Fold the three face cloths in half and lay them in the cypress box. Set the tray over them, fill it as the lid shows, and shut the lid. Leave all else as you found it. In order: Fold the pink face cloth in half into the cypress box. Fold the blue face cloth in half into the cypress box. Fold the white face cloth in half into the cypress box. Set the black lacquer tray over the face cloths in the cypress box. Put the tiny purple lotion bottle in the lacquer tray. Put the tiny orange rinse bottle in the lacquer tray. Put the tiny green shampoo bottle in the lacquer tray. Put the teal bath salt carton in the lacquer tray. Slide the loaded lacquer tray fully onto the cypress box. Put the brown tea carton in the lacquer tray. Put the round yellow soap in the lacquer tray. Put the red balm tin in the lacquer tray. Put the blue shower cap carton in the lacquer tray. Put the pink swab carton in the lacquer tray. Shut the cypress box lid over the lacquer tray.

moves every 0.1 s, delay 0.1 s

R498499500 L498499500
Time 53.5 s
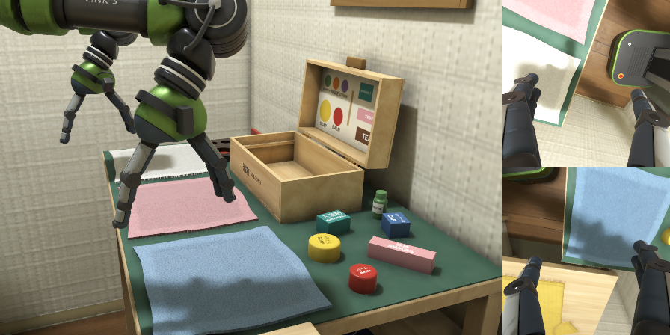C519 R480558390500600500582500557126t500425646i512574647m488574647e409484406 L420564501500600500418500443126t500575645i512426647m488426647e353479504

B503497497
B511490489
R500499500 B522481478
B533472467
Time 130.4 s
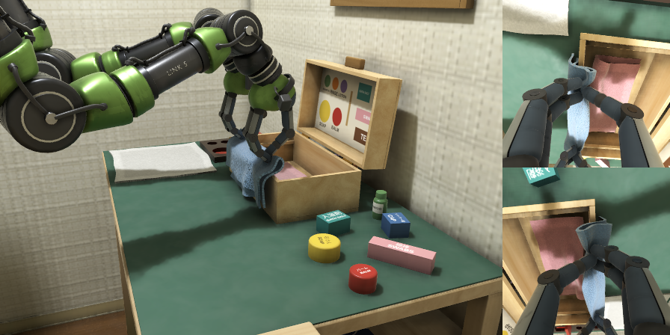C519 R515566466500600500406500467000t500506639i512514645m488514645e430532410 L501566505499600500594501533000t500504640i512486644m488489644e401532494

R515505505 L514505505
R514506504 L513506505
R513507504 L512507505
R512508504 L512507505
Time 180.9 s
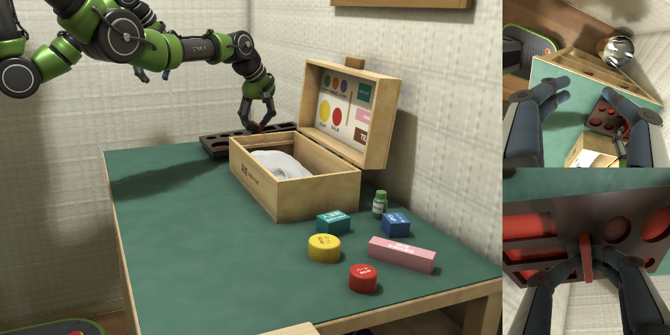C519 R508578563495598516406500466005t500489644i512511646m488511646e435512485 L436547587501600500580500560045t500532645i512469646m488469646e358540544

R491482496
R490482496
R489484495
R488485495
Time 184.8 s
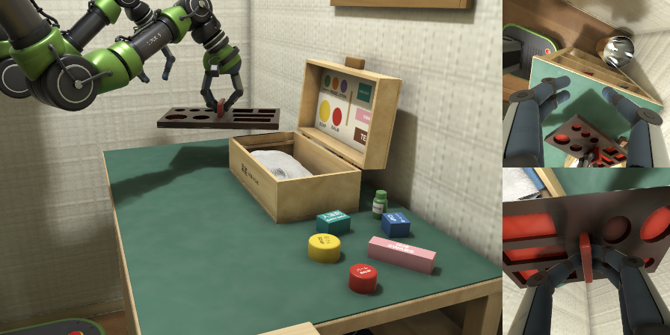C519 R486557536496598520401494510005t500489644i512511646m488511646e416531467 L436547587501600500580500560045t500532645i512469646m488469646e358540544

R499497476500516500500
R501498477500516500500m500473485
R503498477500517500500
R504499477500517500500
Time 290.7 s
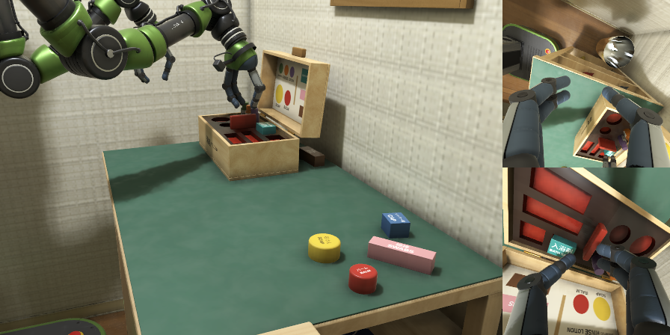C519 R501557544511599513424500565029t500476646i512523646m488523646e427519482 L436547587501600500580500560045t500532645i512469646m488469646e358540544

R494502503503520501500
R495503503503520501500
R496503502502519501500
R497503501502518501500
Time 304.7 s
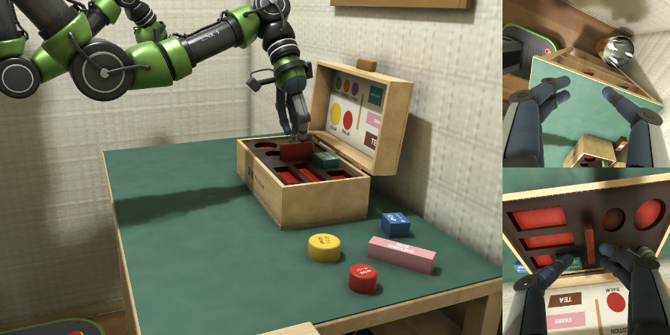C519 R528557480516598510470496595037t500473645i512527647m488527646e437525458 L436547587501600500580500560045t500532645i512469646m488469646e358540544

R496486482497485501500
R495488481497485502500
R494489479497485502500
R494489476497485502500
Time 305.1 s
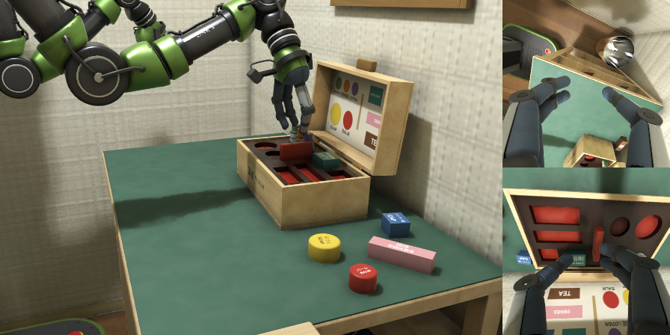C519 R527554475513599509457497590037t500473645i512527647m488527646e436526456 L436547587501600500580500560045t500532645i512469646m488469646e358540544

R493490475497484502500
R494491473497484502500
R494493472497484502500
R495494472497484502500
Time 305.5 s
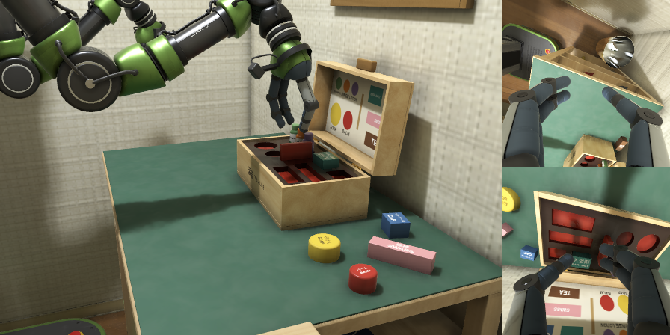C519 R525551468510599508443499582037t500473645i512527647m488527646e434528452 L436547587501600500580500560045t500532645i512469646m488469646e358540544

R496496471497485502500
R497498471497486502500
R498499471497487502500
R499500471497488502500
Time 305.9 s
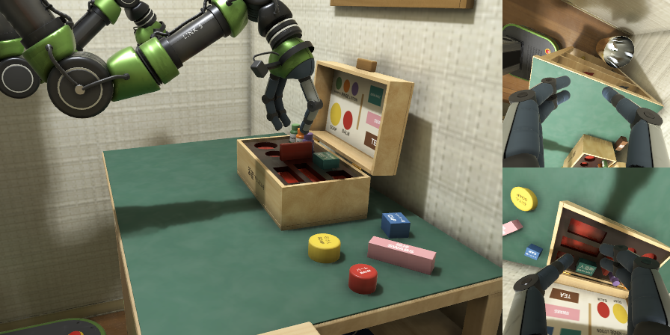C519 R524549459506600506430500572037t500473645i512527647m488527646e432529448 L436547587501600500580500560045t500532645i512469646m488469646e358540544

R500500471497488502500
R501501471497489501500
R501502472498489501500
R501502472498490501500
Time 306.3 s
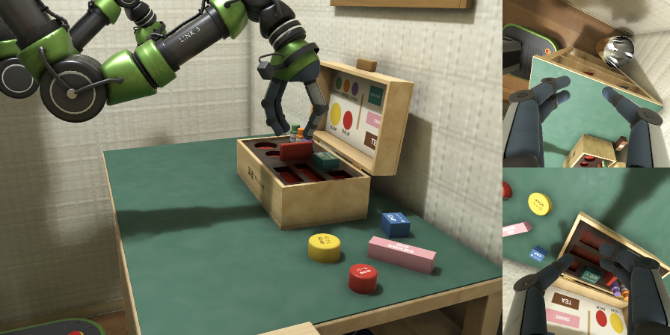C519 R524550449503600503421500561037t500473645i512527647m488527646e431530444 L436547587501600500580500560045t500532645i512469646m488469646e358540544

R502502474498491502500
R502503475498492501500
R502503477498493501500
R502503480498493501500
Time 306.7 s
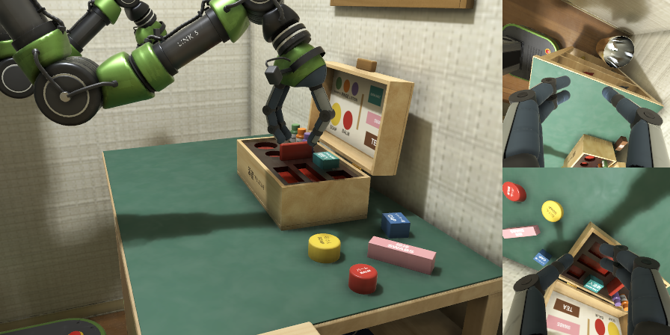C519 R525551441501600502415500553037t500473645i512527647m488527646e430530441 L436547587501600500580500560045t500532645i512469646m488469646e358540544

R502502483498494501500
R501501488
hold
hold
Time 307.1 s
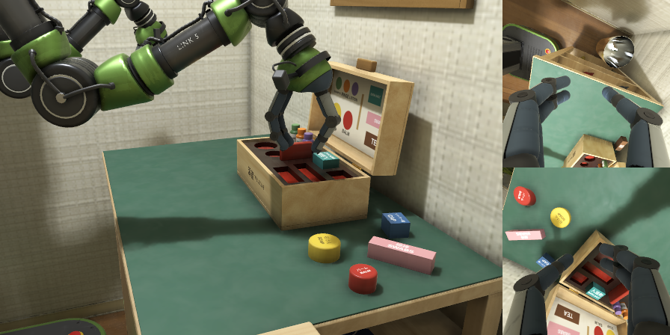C519 R525552437500600500412500548037t500473645i512527647m488527646e431530440 L436547587501600500580500560045t500532645i512469646m488469646e358540544

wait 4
R499500501
hold
R499501501
R499500501
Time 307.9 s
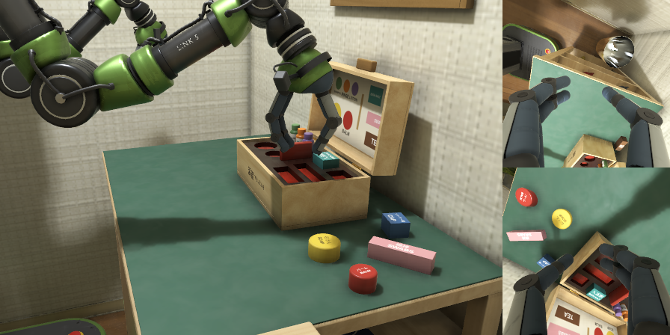C519 R525552436500600500412500548037t500473645i512527647m488527646e431530439 L436547587501600500580500560045t500532645i512469646m488469646e358540544

hold
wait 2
B500496500
B500485500
B500469499
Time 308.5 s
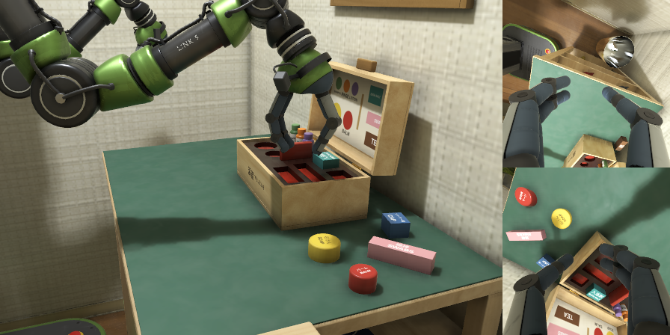C519 R525552436500600500412500548037t500473645i512527647m488527646e431530439 L436547587501600500580500560045t500532645i512469646m488469646e358540544

B500455499
B500447498
B500446498
B499451498
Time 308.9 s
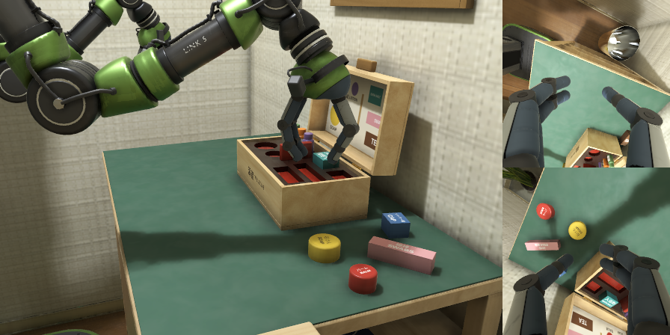C519 R531552420500600500412500548037t500473645i512527647m488527646e436530424 L442547571501600499580500559045t500532645i512469646m488469646e363540528

L497501504500499500500 B499462499
B500478500
hold
hold
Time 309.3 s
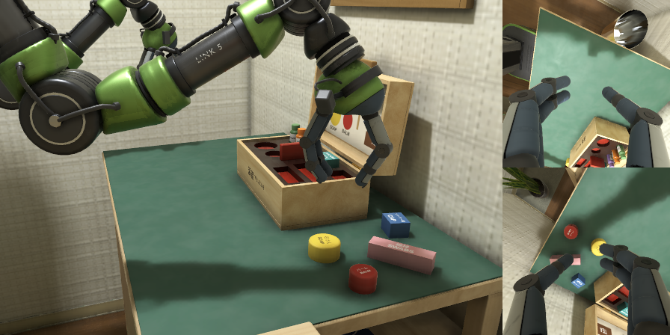C519 R536552403500600500412500548037t500473645i512527647m488527646e441531408 L448547554500600501580499560045t500532645i512469646m488469646e369540512

hold
hold
hold
L500498496
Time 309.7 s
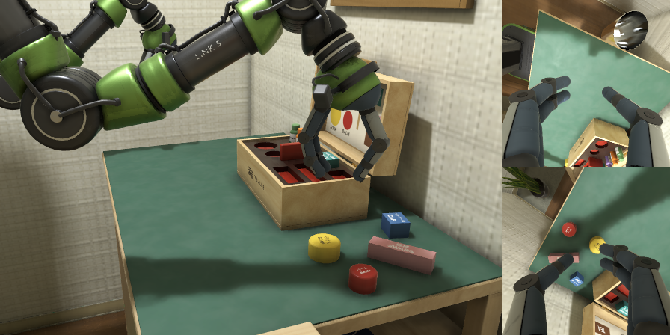C519 R536552405500600499412500548037t500473645i512527647m488527646e441530408 L447547556500600500580500560045t500532645i512469646m488469646e369540513

hold
hold
hold
hold
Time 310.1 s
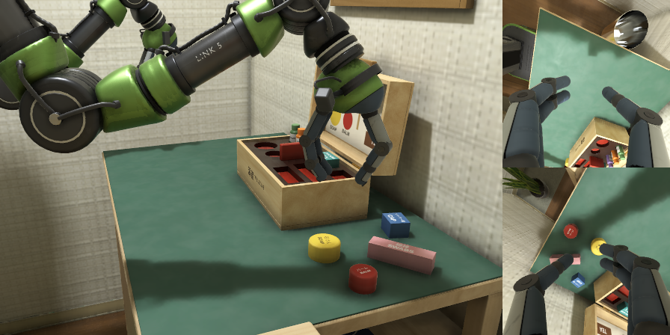C519 R536552404500600500412500548037t500473645i512527647m488527646e441530408 L447547555500600500580500560045t500532645i512469646m488469646e369540513

hold
hold
L505500499
L511500499500500499500
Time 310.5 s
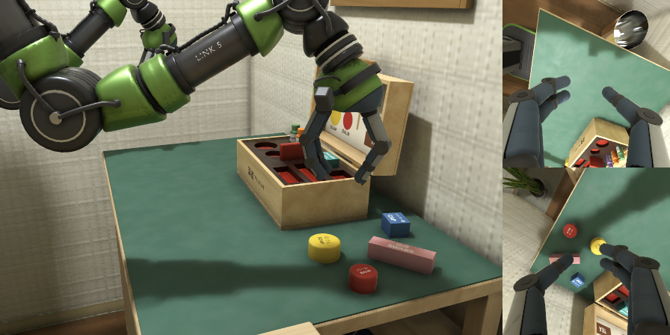C519 R536552404500600500412500548037t500473645i512527647m488527646e441530408 L447547555500600500580500560045t500532645i512469646m488469646e369540513

L517501499
L521502499501499498500
L525502498
L528503497501499498500
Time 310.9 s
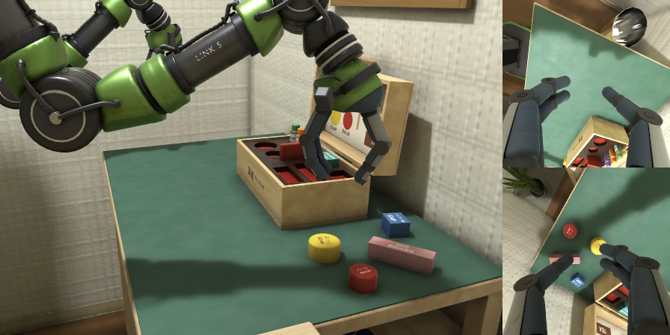C519 R536552404500600500412500548037t500473645i512527647m488527646e441530408 L452548555501600500580499560045t500532645i512469646m488469646e372540514

L531503497501499498500
L534504497501499497500
L536505497501498497500
L538506497501498497500
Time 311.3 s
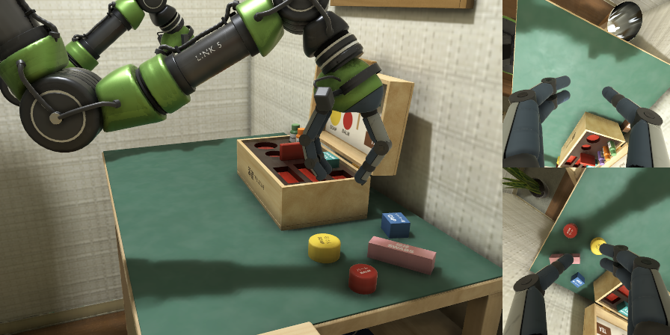C519 R536552404500600500412500548037t500473645i512527647m488527646e441530408 L462549554503600501579497561045t500532645i512469646m488469646e379539516

L540507496501498497500
L541507496501499497500
L542508496501499496500
L543509496501499496500
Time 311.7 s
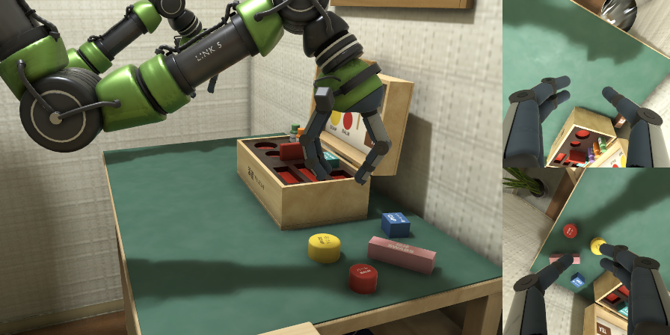C519 R536552404500600500412500548037t500473645i512527647m488527646e441530408 L473551553506600502578494562045t500532645i512469646m488469646e384538517

L544509495500500496500
L545510495500502496500
L545511495500504496500
L545512495500506496500
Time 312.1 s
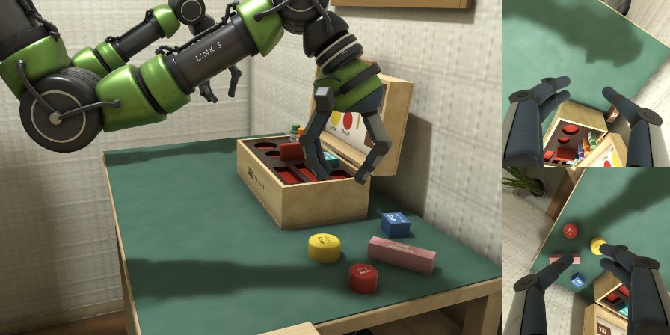C519 R536552404500600500412500548037t500473645i512527647m488527646e441531408 L487554552509600503578491562045t500532645i512469646m488469646e392535518

L545513496500506496500
L544514495500506496500
L544515495500506496500
L543516494500506496500
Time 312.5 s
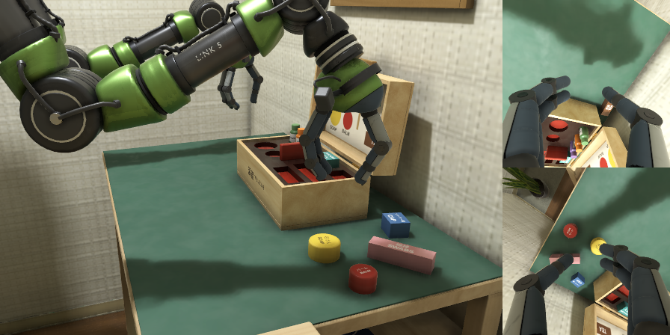C519 R536552404500600500412500548037t500473645i512527647m488527646e441531408 L502558550512599502581489558045t500532645i512469646m488469646e400532519

L542516495500506496500
L540516494500506497500
L538516494500506497500
L536516493500506497500
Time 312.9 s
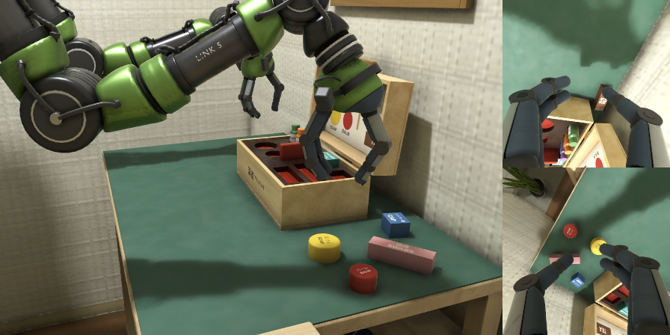C519 R536552404500600500412500548037t500473645i512527647m488527646e441531408 L515563549516599501584486553045t500532645i512469646m488469646e408528520

L534516493499507497500
L532516493499507498500
L529517494499507499500
L527516494500506499500
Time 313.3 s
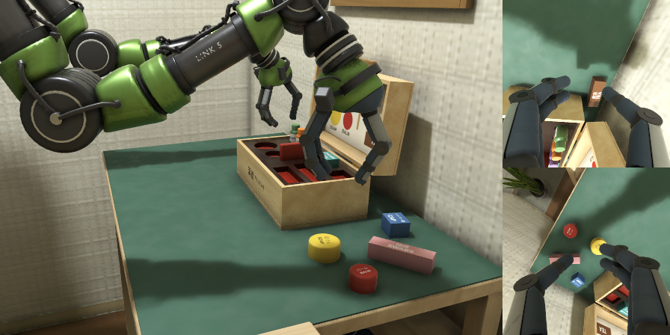C519 R536552404500600500412500548037t500473645i512527647m488527646e441531408 L526569546518598499587484547045t500532645i512469646m488469646e416523521

L524515494500506499500
L522514494500505499500
L519513495499505499500
L516511496499504499500
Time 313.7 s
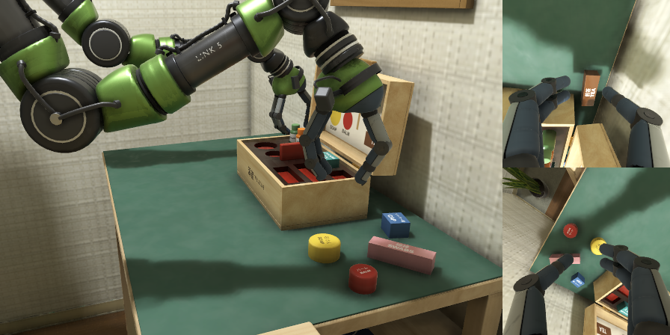C519 R536552404500600500412500548037t500473645i512527647m488527646e441531408 L535574544518598498590484541045t500532645i512469646m488469646e423517522

L510507497
hold
hold
hold
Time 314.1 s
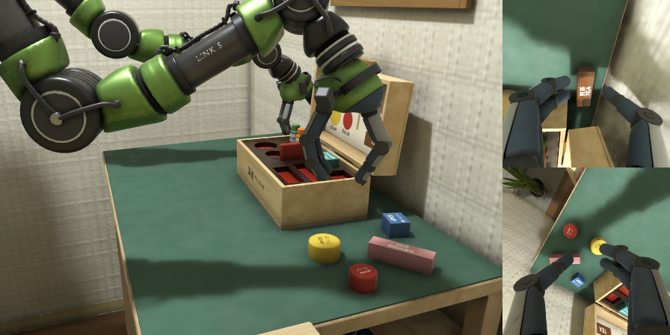C519 R536552404500600500412500548037t500473645i512527647m488527646e441531408 L539577543518598497591484538045t500532645i512469646m488469646e428513522

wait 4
L499499501
hold
hold
hold
L499500500
L500502499
L501505498
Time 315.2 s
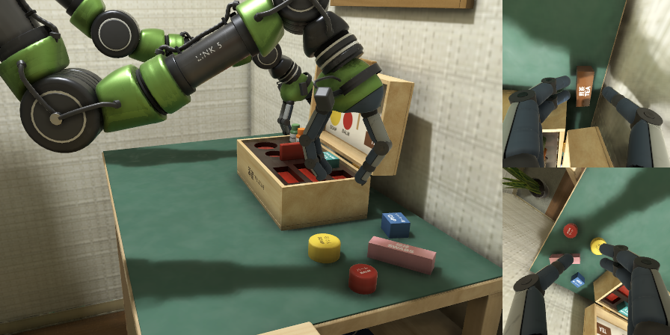C519 R536552404500600500412500548037t500473645i512527647m488527646e441531408 L539577543519598497591484538045t500532645i512469646m488469646e428513522

L502507497500500499500
L503509496499500499500
L502511496
L502512497
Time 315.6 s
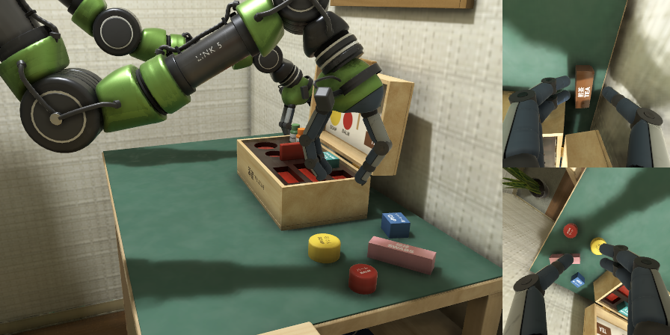C519 R536552404500600500412500548037t500473645i512527647m488527646e441531408 L541580542519598496591484538045t500532645i512469646m488469646e430511522

L501512497
L501512498
L500512498
L499512498
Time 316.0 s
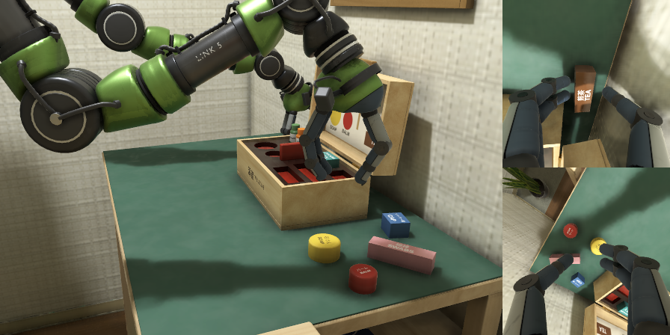C519 R536552404500600500412500548037t500473645i512527647m488527646e441531408 L541584541519598496591484538045t500532645i512469646m488469646e431510522

L499510499
L499509499
L498507500
L498505500
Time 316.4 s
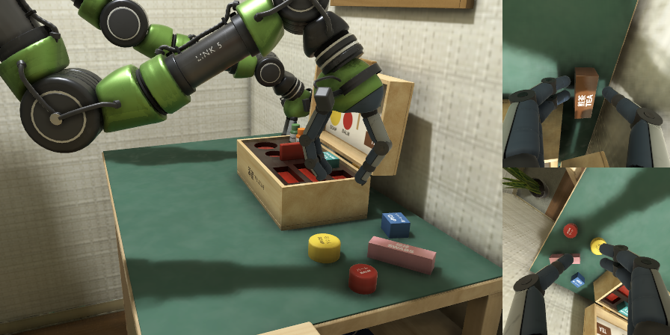C519 R536552404500600500412500548037t500473645i512527647m488527646e441531408 L542587541520598496591484538045t500532645i512469646m488469646e434507522

hold
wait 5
L498498500
hold
hold
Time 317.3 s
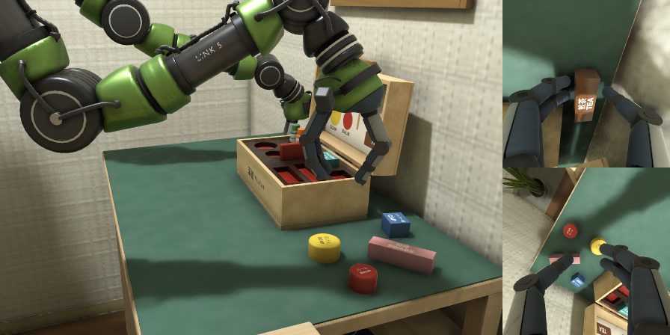C519 R536552404500600500412500548037t500473645i512527647m488527646e441531408 L542588541520598496591484538045t500532645i512469646m488469646e435506522

L497498500t500495500i500505500m500505500
hold
Li500505500
Lt500495500i500505500m500504500
Li500505500m500504500
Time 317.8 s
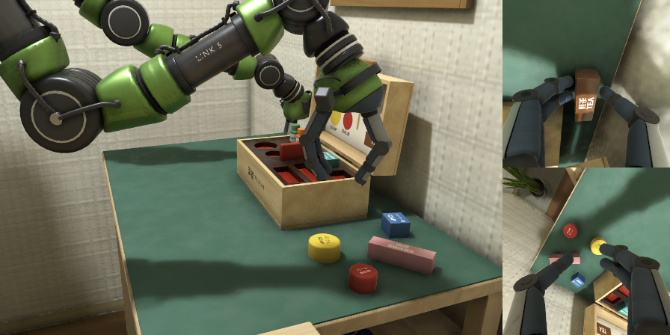C519 R536552404500600500412500548037t500473645i512527647m488527646e441531408 L542588541519598496591484538037t500528645i512474646m488474646e434507522

Lt500496500i500505500m500504500
Lt500496500i500505500m500504500
Lt500501500i500500501m500504500
Lt500501500i500499500m500504500
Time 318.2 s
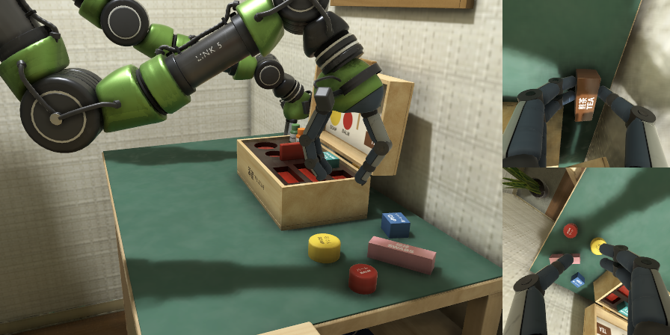C519 R536552404500600500412500548037t500473645i512527647m488527646e441531408 L542588541519598496591484538028t500524646i512478647m488478646e434507522

Lt500497499i500503499m500501500
Lt500492498i500506498m500502499
Lt500489497i500508498m500504498
Li500507498m500505498
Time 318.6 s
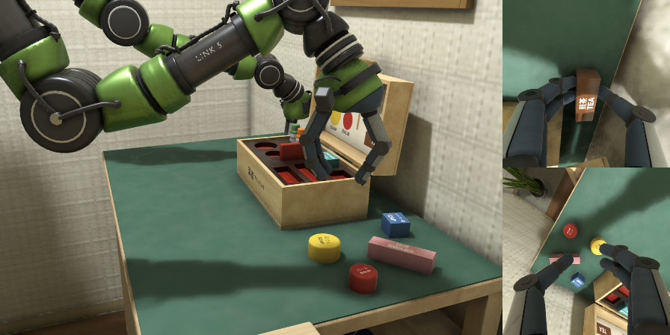C519 R536552404500600500412500548037t500473645i512527647m488527646e441531408 L542588541520598496591484538027t500523645i512479647m488479647e434507522

Lt500492498i500508498m500506498
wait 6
L498494502
L497490504
L495486507
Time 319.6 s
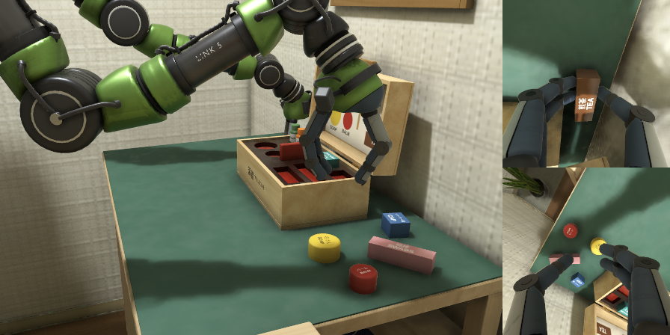C519 R536552404500600500412500548037t500473645i512527647m488527646e441531408 L542588541519598496591484538026t500522645i512479647m488479646e433507522

L493484508500499500500
L491484511500498500500
L489483514500497500500
L487483515501495500500
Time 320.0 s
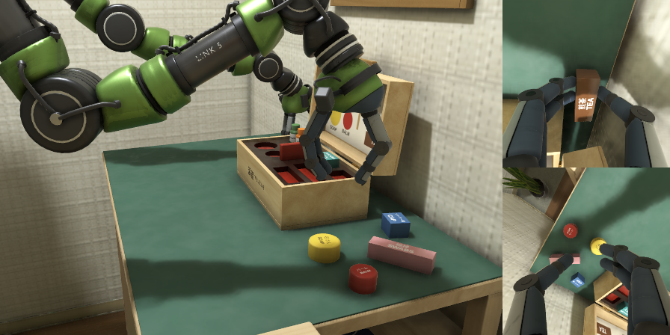C519 R536552404500600500412500548037t500473645i512527647m488527646e441531408 L540583544520598496591483539026t500522645i512479647m488479646e430511523

L486482515501495500500
L485481511501495501500
L484478507501495501500
L482476503501495501500
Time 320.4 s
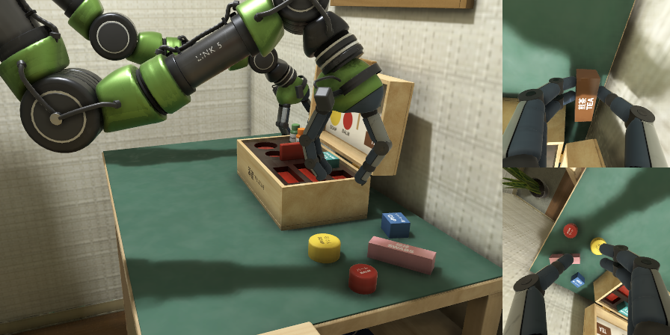C519 R536552404500600500412500548037t500473645i512527647m488527646e441531408 L536578548519598498589483543026t500522645i512479647m488479646e425516523

L480474500501496501500
L477472497500496501500
L474471495500496501500
L472472494500496501500
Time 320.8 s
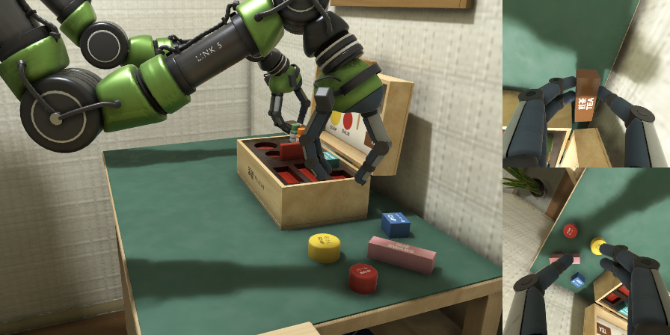C519 R536552404500600500412500548037t500473645i512527647m488527646e441531408 L530570548519598499587484547026t500522645i512479647m488479646e419521522

L471474493501496501500
L471477491
L471479488500497501500
L470481483
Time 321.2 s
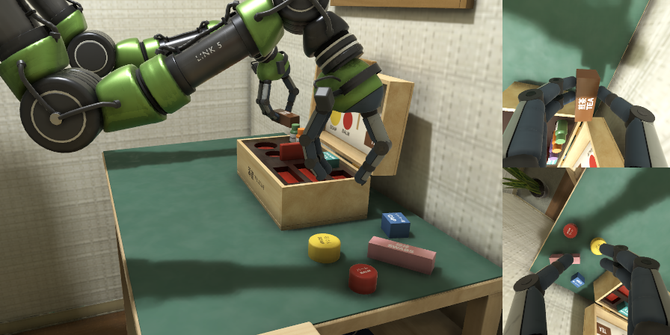C519 R536552404500600500412500548037t500473645i512527647m488527646e441531408 L523563546518598501585484550026t500522645i512479647m488479646e414525520

L469482478
L469483472
L470484467
L472486464499500501500
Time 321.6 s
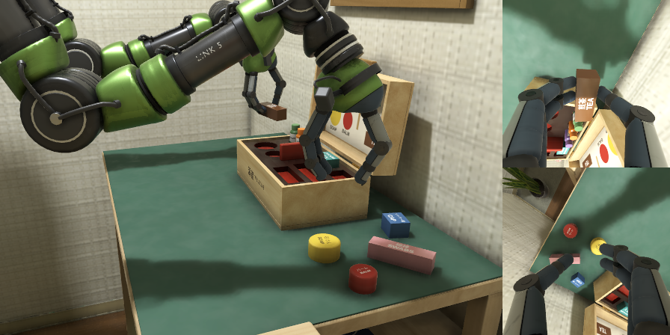C519 R536552404500600500412500548037t500473645i512527647m488527646e441531408 L514558540518598501584484552026t500522645i512479647m488479646e407529517

L474488462
L479490462
L484492462
L490495463499502501500
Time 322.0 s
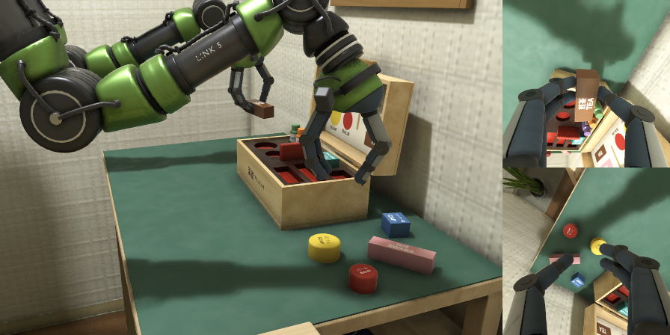C519 R536552404500600500412500548037t500473645i512527647m488527646e441531408 L505554528517599500584485552026t500522645i512479647m488479646e400533512

L495497464499503501500
L499499464499505501500
L502500462499505501500
L504500459499506500500
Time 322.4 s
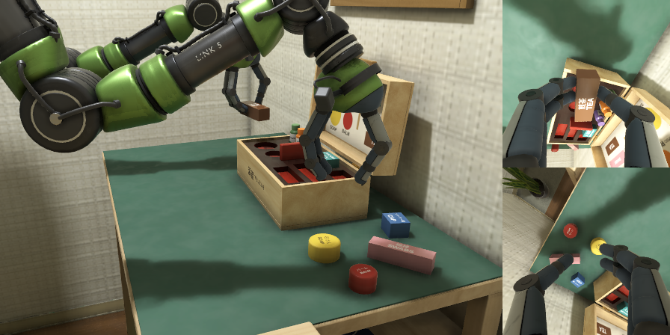C519 R536552404500600500412500548037t500473645i512527647m488527646e441531408 L504553518516599499585486550026t500522645i512479647m488479646e399533510

L506499458499506500500
L507499457499506500500
L508499457499505500500
L508500458499505500500
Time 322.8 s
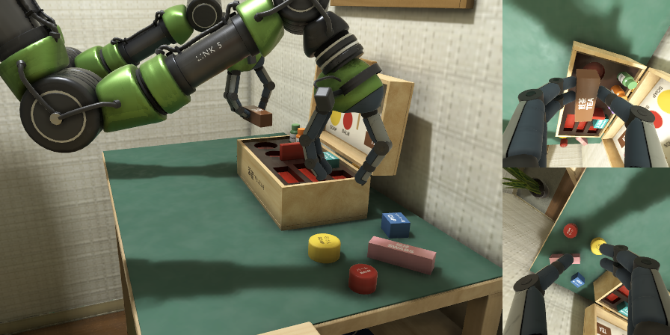C519 R536552404500600500412500548037t500473645i512527647m488527646e441531408 L506553505516599498588487545026t500522645i512479647m488479646e401532506

L509500459499505500500
L510500460499505500500
L510500461499505500500
L511501463499505500500
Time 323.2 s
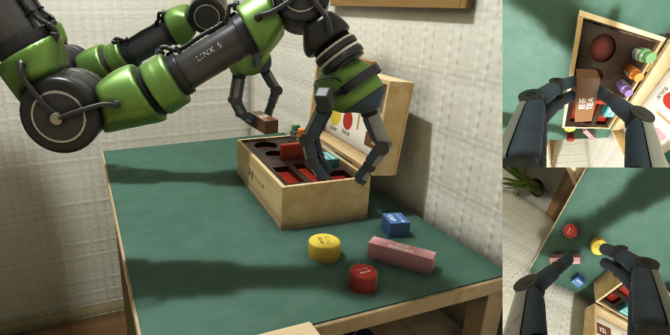C519 R536552404500600500412500548037t500473645i512527647m488527646e441531408 L509553492515599496591487540026t500522645i512479647m488479646e404530502

L511501465499505500500
L512503466499505500500
L513505467499504500500
L513508467500504500500
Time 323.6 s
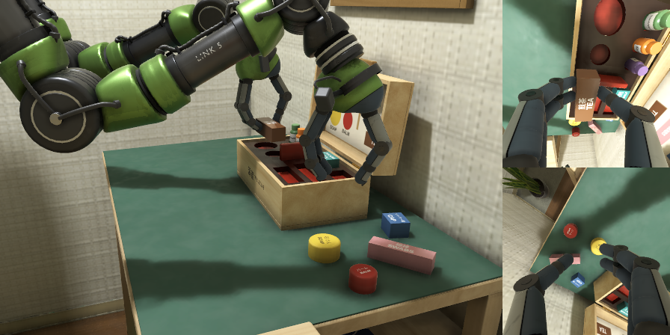C519 R536552404500600500412500548037t500473645i512527647m488527646e441531408 L513554481515599495593488535026t500522645i512479647m488479646e408528498

L513510470500504499500
L511511473500504500500
L510512478499504500500
L507512483499503500500
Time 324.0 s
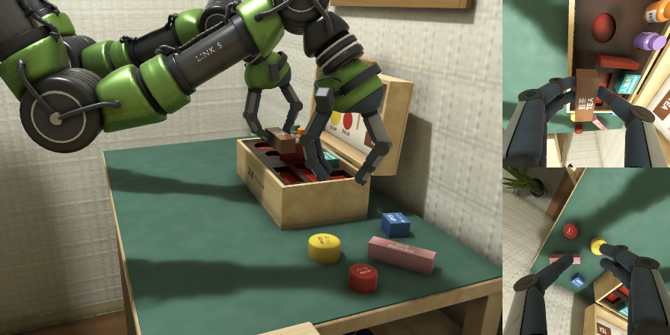C519 R536552404500600500412500548037t500473645i512527647m488527646e441531408 L517557470514599494594488531026t500522645i512479647m488479646e413524493

L506513488499503499500
L503514492
L502516495
L501517497
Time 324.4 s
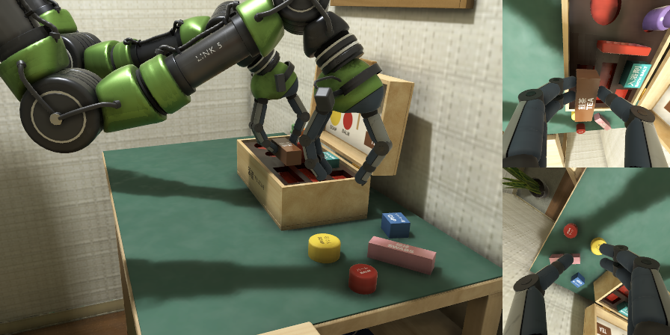C519 R536552404500600500412500548037t500473645i512527647m488527646e441531408 L519561466514599493595488528026t500522645i512479647m488479646e414524492

L500516498500500500500
L500511499
L499506500
hold
